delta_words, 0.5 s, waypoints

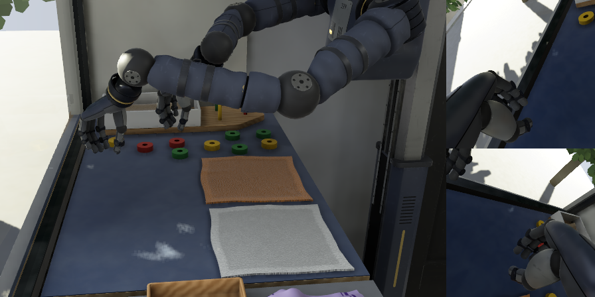R -114 455 1190, -1 100 -1, -90 0 43, 20, tips 15 29 124, 21 64 125, 4 64 125, -12 65 122, -27 66 109. L -242 455 1054, 1 100 2, 86 0 -52, 20, tips 15 -29 124, 21 -64 126, 4 -65 125, -12 -65 122, -28 -67 109. Base. Camera 1544, 0 40 92, 100 -1 0

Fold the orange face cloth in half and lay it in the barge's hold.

R left 2 away 3 tipaway 0t500500500i500501500m500500500r499500500l500500500 L left 2 away 4 tipaway 0t500500500i500500500m500500500r500500500l500500500 B500500544
